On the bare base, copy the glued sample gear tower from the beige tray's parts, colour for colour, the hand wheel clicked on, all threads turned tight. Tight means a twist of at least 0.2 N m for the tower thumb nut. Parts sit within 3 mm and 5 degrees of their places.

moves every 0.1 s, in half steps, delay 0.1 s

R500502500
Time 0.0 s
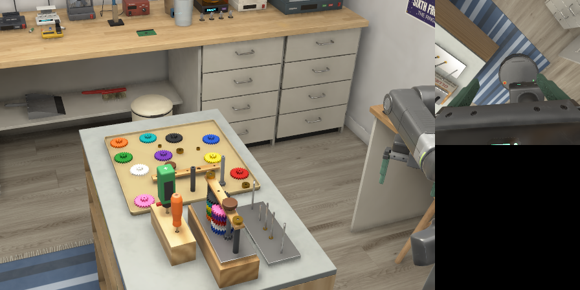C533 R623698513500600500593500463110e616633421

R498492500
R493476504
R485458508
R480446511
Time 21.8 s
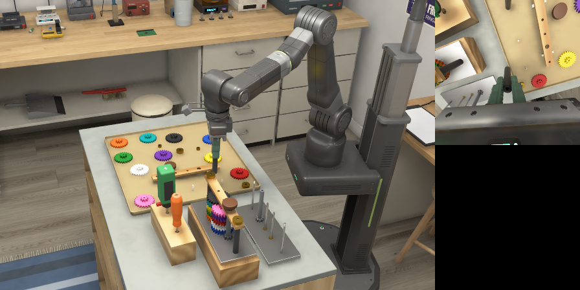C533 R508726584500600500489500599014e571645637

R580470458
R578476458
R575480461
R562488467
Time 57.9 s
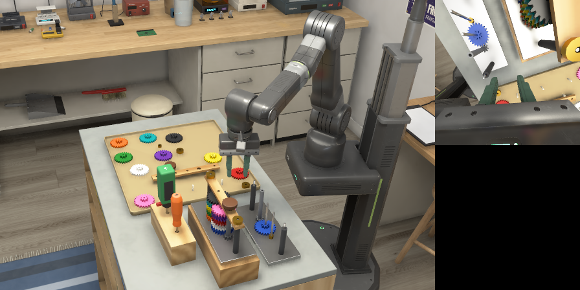C533 R520733571500600500400500490036e576646631

R420512571
R423514572
R423516572
R420518571
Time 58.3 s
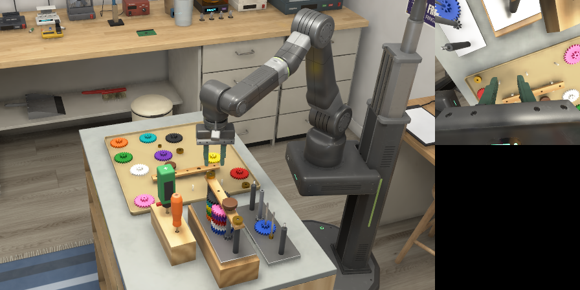C533 R503736587500600500400500490036e569646635

R420520571
R422520570
R422520570
R422522570
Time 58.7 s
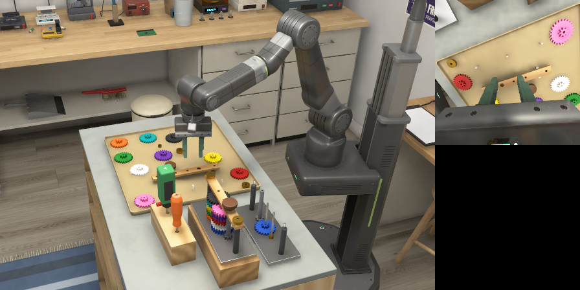C533 R487740603500600500400500490036e559649638

R422524570
R422522570
R423522572
R421524573
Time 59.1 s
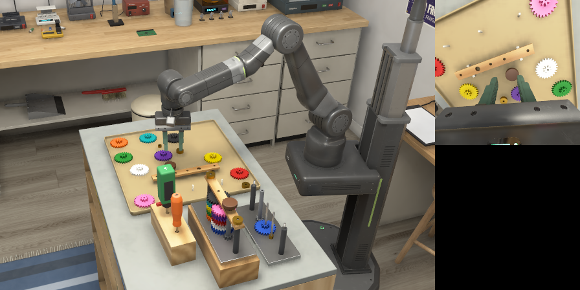C533 R470744618500600500400500490036e547654642

R420526571500498500500
R422526568
R422526568
R422526570
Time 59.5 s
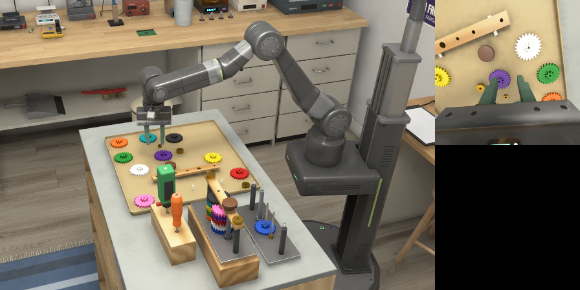C533 R453750634500600500401500489036e535662647

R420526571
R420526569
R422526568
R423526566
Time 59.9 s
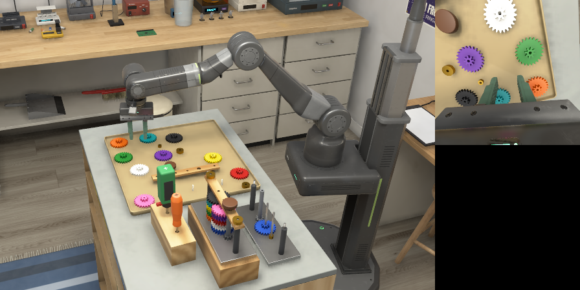C533 R437755650501600500401501489036e521674652

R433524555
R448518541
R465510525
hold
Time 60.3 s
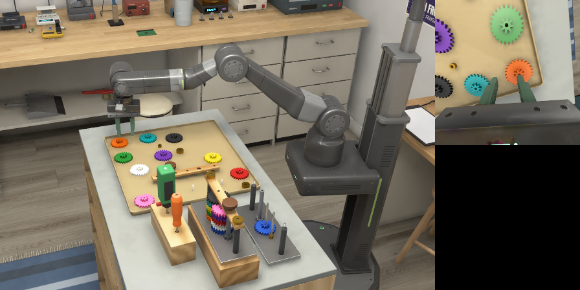C533 R425759661500600500401500489036e511688658

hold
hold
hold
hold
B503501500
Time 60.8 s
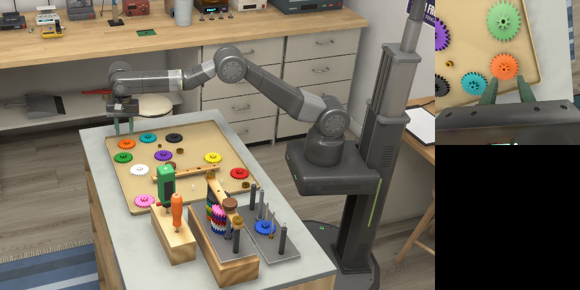C533 R425759661500600500401500489036e510689658

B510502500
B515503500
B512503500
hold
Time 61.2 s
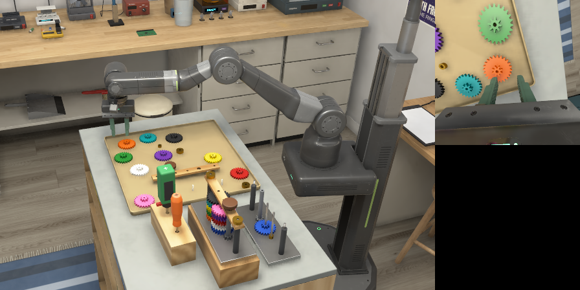C533 R420760660500600500401500489036e506690657

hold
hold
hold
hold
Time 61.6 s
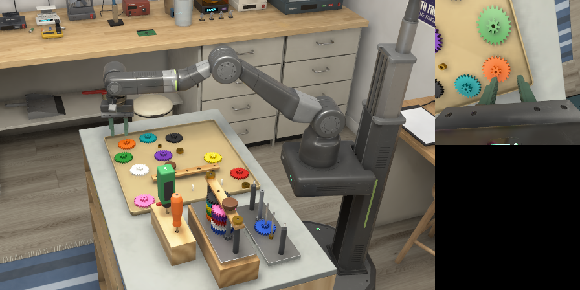C533 R420759660500600500401500489036e506689657

hold
R493502496
R489500480
R484498461
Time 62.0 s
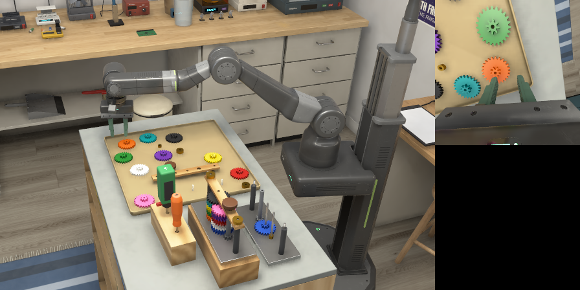C533 R420759659500600500401500489036e505689656

R476498434
R469496415
R464498402500500500500
R461498398
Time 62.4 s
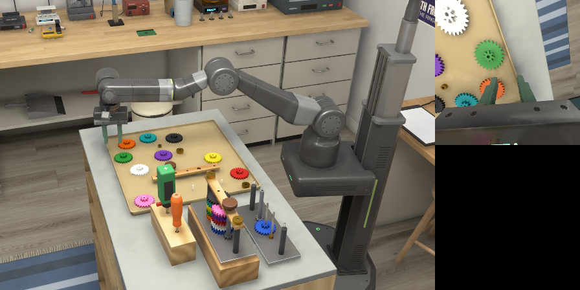C533 R416758643500600500401500489036e503696649

R465502397498500507500
R472504416496500509500
R481500455
hold
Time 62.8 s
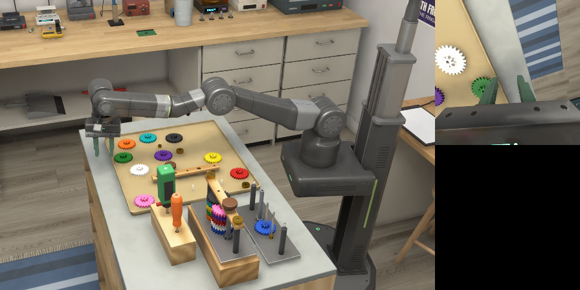C533 R413758625496600499401496489036e501709639

hold
hold
R486496512501500498500
R492492529502500493500
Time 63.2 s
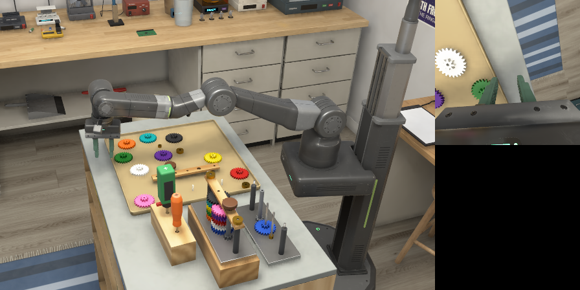C533 R413758625496600499401496489036e501709638

R502492551502500491500
R514496567502498491500
R524498581
R528502584501500496500
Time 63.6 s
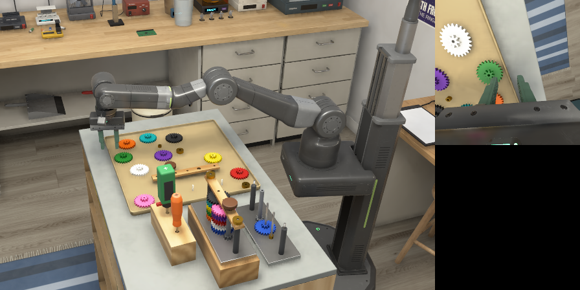C533 R417757637501600500401501488036e502702644

R528506582501500496500
R523510571501500496500
R517508554
R509506537
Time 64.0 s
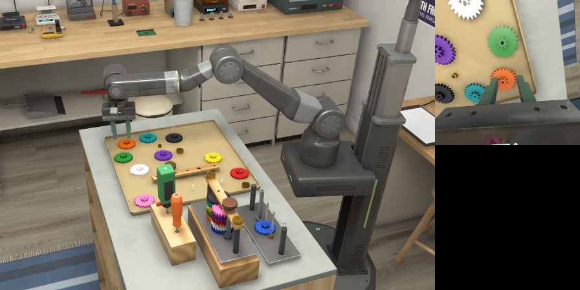C533 R424758654503600501401503489036e507687653

R502504518
R495504505
hold
hold
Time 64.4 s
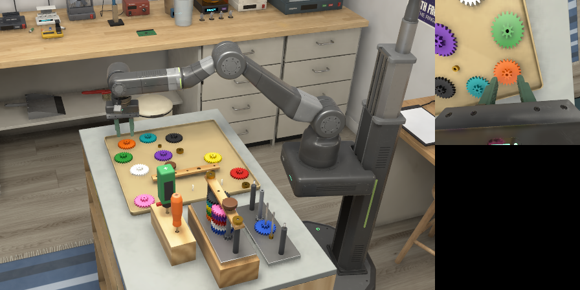C533 R426758658503600501401504489036e509684656

hold
hold
R491502498
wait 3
R496508499500506500500
